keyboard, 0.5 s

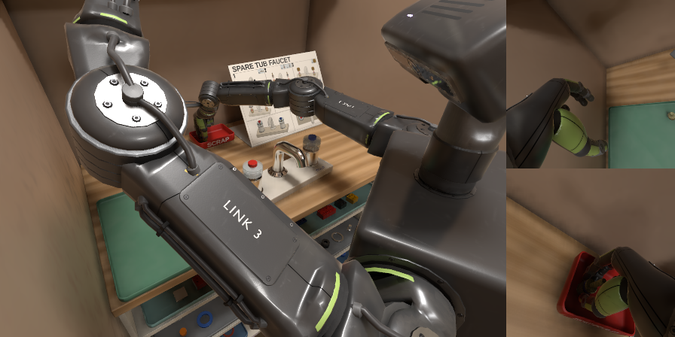R -195 478 900, 0 100 0, -45 0 89, 19, tips 15 29 124, 24 64 126, 6 63 125, -11 43 56, -22 42 51. L -262 147 523, 1 100 -1, 86 -1 -51, 68, tips 15 -5 125, 24 -89 125, 6 -89 125, -10 -40 66, -22 -39 59. Base. Camera 505, -1 57 82, 100 1 0

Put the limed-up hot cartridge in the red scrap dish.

R> a2 r65 s32 e2 z16 thumb 0 -6 0 index 0 7 0 middle 0 6 0 ring 0 -2 7 little 0 -1 5
